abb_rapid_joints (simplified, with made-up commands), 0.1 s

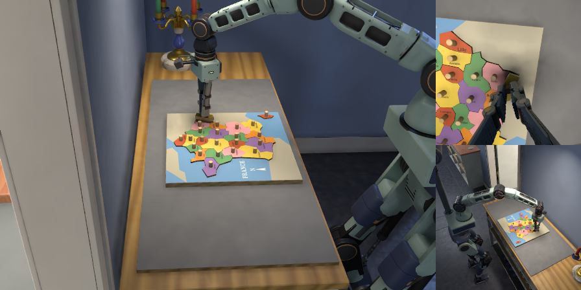R joints 30 63 -3 55 3 62 -52, 599 -340 875, 0 0 -100, 34 -94 0, 10. Torso joints 385. Base. Camera 681 1034 1650, -8 -83 -55, -100 8 3
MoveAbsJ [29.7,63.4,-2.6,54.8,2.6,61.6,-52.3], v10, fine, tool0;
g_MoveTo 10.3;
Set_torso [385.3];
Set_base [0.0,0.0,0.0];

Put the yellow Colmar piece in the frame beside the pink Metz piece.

MoveAbsJ [29.7,64.0,-2.5,54.8,2.6,61.1,-52.3], v40, fine, tool0;
g_MoveTo 0.0;
